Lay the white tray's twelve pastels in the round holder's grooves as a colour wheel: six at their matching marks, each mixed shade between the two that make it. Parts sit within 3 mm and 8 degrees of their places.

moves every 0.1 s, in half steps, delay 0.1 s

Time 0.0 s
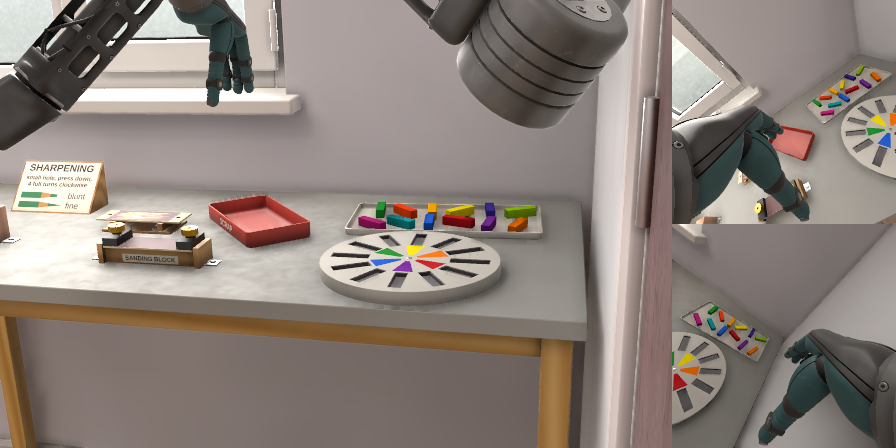C517 R569535518500600500525500597096t515488623i521606624m504606625r487607622e536514413 L461537537501600500474500403096t515512623i521394624m504394625r487393622e386544489

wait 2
Li501500500r500511501
Li502500500m501500500r500542494
Li502500500m502500500r502563467
Lr503549448
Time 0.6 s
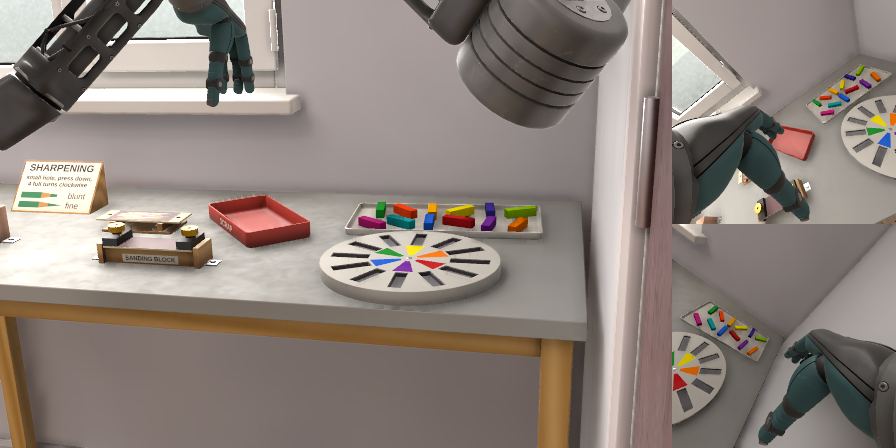C517 R569535518500600500525500597096t515488623i521606624m504606625r487607622e536514413 L461537537501600500474500403096t515512623i523395624m505394625r487424619e386544489

Lr502522457
Lr501503478
Lr500500492
Lt500499500i500501500m500501500
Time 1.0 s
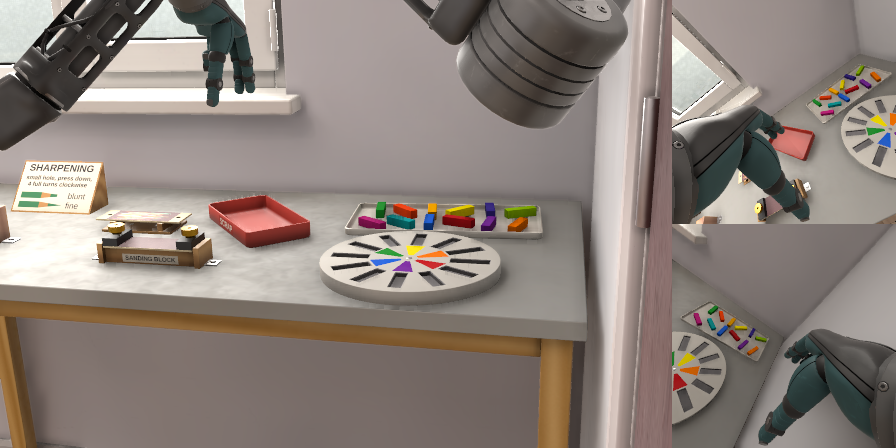C517 R569535518500600500525500597096t515488623i521606624m504606625r487607622e536514413 L461537537501600500474500403096t515512623i523394624m506394625r490460569e386544489

R497502500 L498502503500498500500t500488501i500515501m500512500
R493502499500498500500 L495504509499496502500e496500518
R478508498500494500500 L486510527499490502500t500486501i501513500m500512500e486502540
R460516496500490500500 L474516553500482500500t500488500i501511500m500512500e474502559
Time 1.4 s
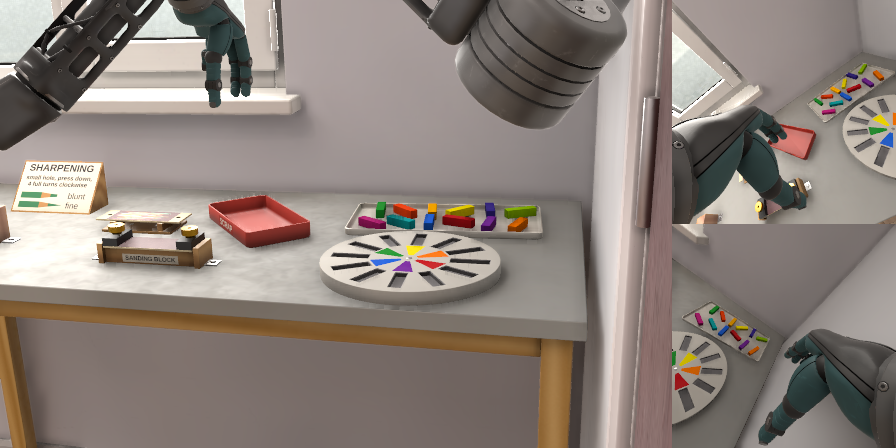C517 R568536518500600500524500597096t515488623i521606624m504606625r487607622e536514413 L460538538500600500476500403079t515501624i523409625m506405625r490460566e385544490

R444524494500488500500 L460522573500474500500t500487500i500512500m500512500e471502553
R432526493500486500500 L452526587500468500500t500488500i500512500m500512500e477500536
R427528493500484500500 L450530593500464500500t500489500i500512500m500512500
R427530493500482500500 L450532596502464501500t500490500i500512500m500512500
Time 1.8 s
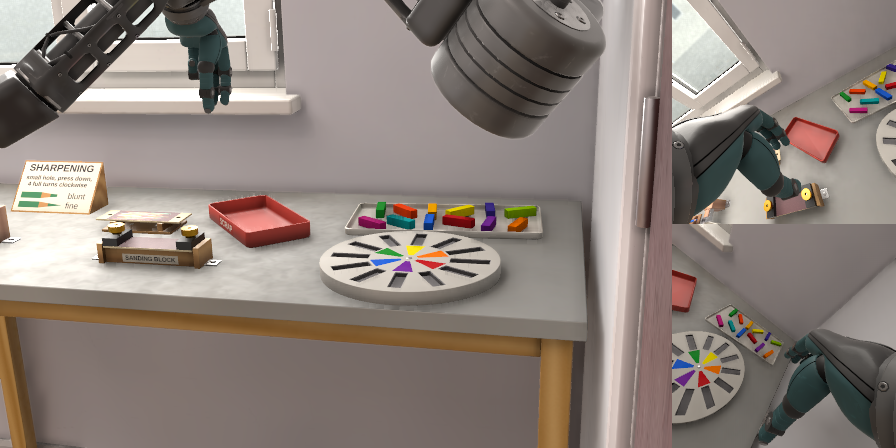C517 R556541517500600500515500599096t515488623i521606624m504606625r487607622e531515409 L452542554500600499496499400049t515486624i524423625m506420625r490460566e381545500

R427530493500482500500 L450532596502464501500t500491500i500505500m501512500
R427530493500484500500 L449532595502464501500t500491500i500505500m501505500
R429528493499484502500 L451530589500466500500t500497500i500503500m500505500
R439526493499486502500 L458526579502470501500t500496500
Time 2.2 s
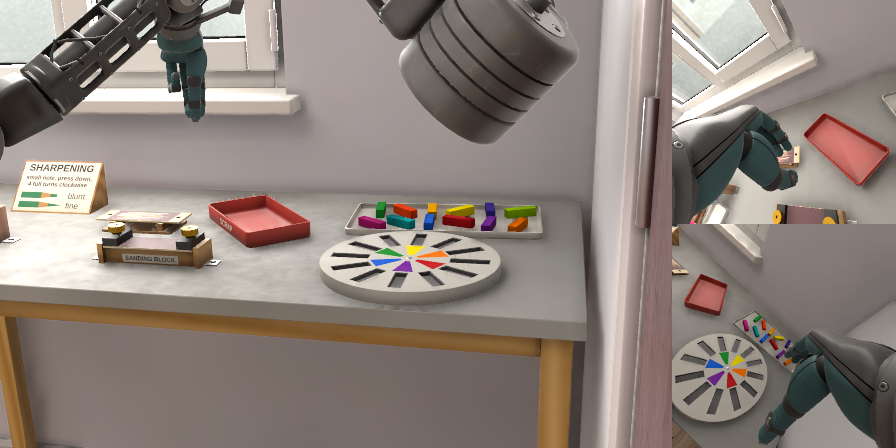C517 R542546516500600500504500600096t515488623i521606624m504606625r487607622e525515405 L443548571500600499519499402029t515476625i524432625m507432625r490460566e380544503

R457520497500490500500 L470518558502478501500t500497499i500502499m500503499r500500499
R476512499500494500500 L483510532503488500500t500494499i500503499m500503499r500500497
R490506500 L492504514t500499500i500500501m500501500r500499500
L499502504500498500500i500499501m500499501r500500501
